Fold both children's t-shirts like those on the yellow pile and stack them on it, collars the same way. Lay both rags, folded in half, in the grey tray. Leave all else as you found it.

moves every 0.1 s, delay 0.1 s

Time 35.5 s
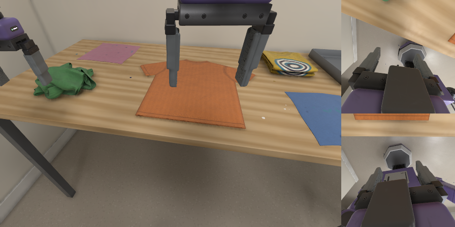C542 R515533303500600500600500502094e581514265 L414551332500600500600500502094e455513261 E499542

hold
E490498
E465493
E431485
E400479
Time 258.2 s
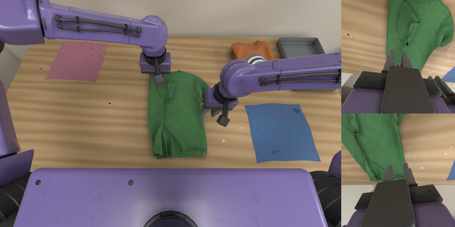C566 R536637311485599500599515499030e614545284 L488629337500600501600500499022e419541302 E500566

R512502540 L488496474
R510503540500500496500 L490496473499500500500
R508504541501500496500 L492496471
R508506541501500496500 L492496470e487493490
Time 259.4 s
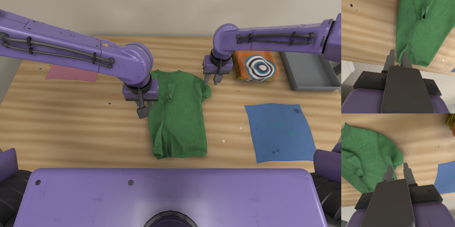C566 R543643348500600499600500499030e599550299 L481626310500600500600500499022e408533293 E500566

R501500500
hold
hold
L503507492499500500495
L506514483498500500500
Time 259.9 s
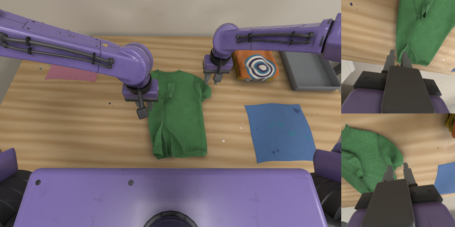C566 R543643349500600500600500499030e599550299 L481625310500600500600500499022e407533293 E500566

L508520475496500500496
R500500500 L509521473496500500500e513507511
L509522473496500500500e514509512
L509522472496500500500e515508512
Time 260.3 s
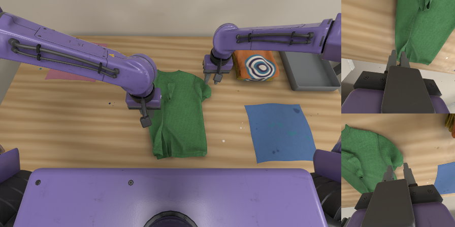C566 R543643349500600500600500499030e599550299 L483631303500600497600500499013e412535296 E500566

L510522472496500500500e516509513
L510522472496500500500
L510522472496500500500
L509522473495500500500
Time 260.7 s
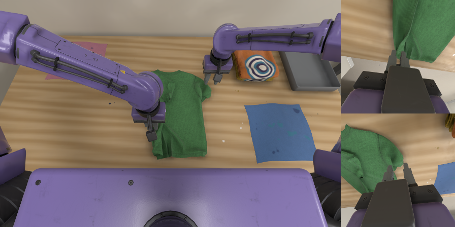C566 R543643349500600500600500499030e599550299 L486639294499600492600500499013e418538300 E500566

L509521473495500500500
L509520474496500499500e519513510
L506515481e511511508
L504508489
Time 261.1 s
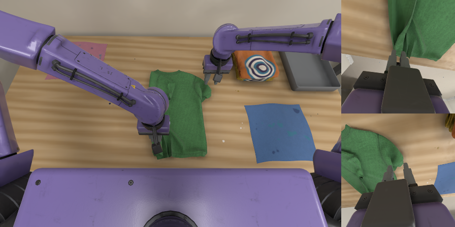C566 R543643349500600500600500499030e599550299 L489646286500599487600500499013e424541304 E500566

L501503496499500500500
hold
hold
hold
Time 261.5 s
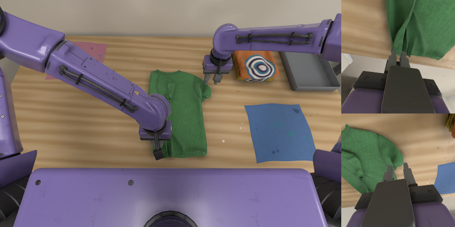C566 R543643349500600500600500499030e599550299 L490647284500599486600500499013e424542304 E500566

L501508499503500500500
L502516497505500500500
L502522495507500500500
L502523496508500500500
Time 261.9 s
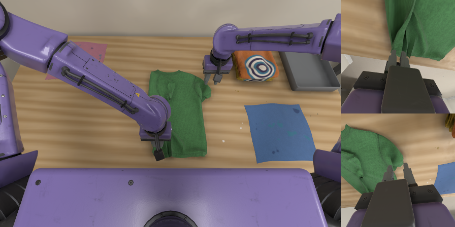C566 R543643349500600500600500499030e599550299 L490649284500599488600500499013e426543305 E500566

L502521497508500499500e523506504
L501519497508500499500e519507504
L500517498
L500515499
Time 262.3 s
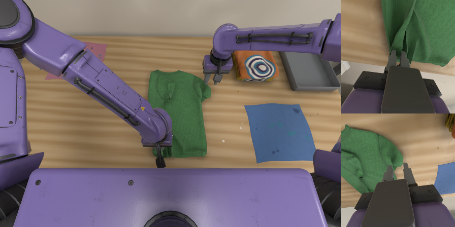C566 R543643349500600500600500499030e599550299 L491657282500600498600500499013e435545307 E500566

L500513500
L500510500
L496507500
L492504500
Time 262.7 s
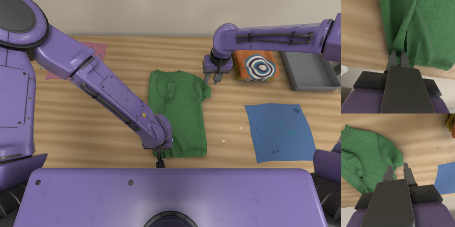C566 R543643349500600500600500499030e599550299 L491661282500600499600500499013e436547308 E500566

L488502500
L486502500
L486502500
L486502500
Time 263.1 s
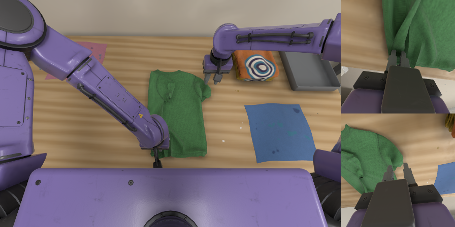C566 R543643349500600500600500499030e599550299 L487661282500600500600500499013e433546307 E500566

L486502500
L486502500
L486502500e488501499
L485502501e488501498
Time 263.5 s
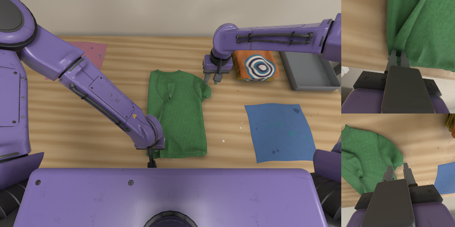C566 R543643349500600500600500499030e599550299 L483661282501600500600499499013e430545307 E500566

L485502500e487501498
L486502500e488500498
L490502500e491501499
hold
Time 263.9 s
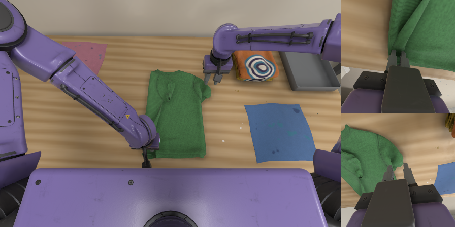C566 R543643349500600500600500499030e599550299 L479661282501600500600499499013e426545306 E500566

L497502500
hold
hold
hold
R499501500500500500503 L498494501499500500527
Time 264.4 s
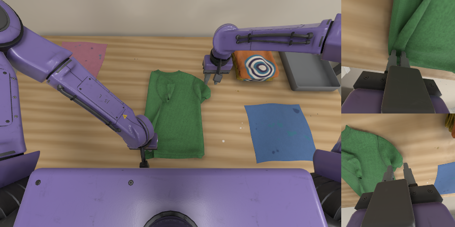C566 R543643349500600500600500499030e599550299 L478661282500600500600500499013e425545306 E500566

R500502500 L499486501498500501500
R500503499 L500480501497500501500
R500504499 L501477501497500501500
R500504498 L501478501496499500500
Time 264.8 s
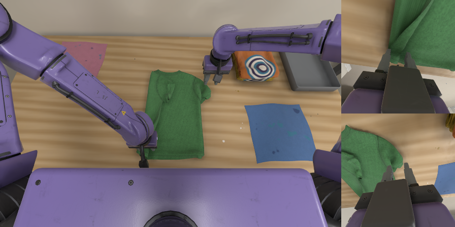C566 R543644348500600500600500499033e599550299 L478656282500600497600500499040e424541303 E500566

R500504499 L502480502496499500500
R500504499 L505482503
R500504499 L511483503e500493496
R500504499 L520484505e508495499
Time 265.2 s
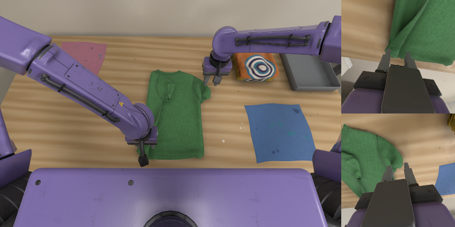C566 R543645348500600500600500499033e599551299 L480650283500600494600500500040e422537301 E500566

R500503499 L528485506e516496502
R500503499 L535486507e524497504
R500503499 L540488507e529499506
R500504499 L541491506e532502506
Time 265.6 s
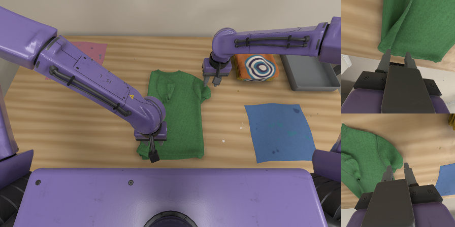C566 R543646348500600500600500499033e599551299 L490645285499600494600501500040e428535302 E500566

R500504499 L541493504e533502505
R500504499 L539497502501501500500e533504505
R500504499 L537499500
R500504499 L535502499502500499500
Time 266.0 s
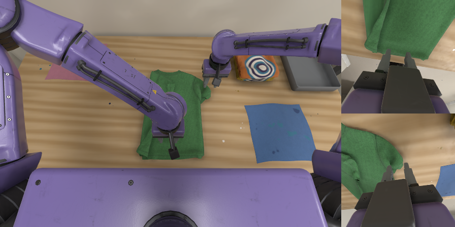C566 R543647348500600500600500499033e599552300 L502644286499600494600501500040e439537304 E500566

R500504499 L534504498503500499500
R500504499 L534507497e535507500
R500504499 L535509496503500500500e536510500
R500504499 L535512495
